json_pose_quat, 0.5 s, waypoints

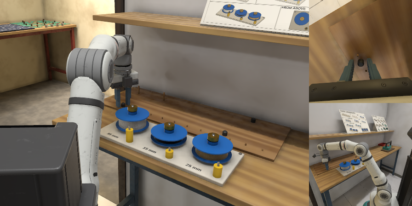R 624 -103 16, 0 0 -100, 50 -87 0, 32. Base. Camera -397 -123 438, 92 -9 -38, -9 -100 3
{"arm": {"position": [0.624, -0.103, 0.016], "rotation": [0.001, -0.966, -0.257, 0.000], "gripper": 0.032}, "base": [0.000, 0.000, 0.000]}

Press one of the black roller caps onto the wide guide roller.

{"arm": {"position": [0.624, -0.103, 0.017], "rotation": [0.001, -0.966, -0.259, 0.000], "gripper": 0.000}}
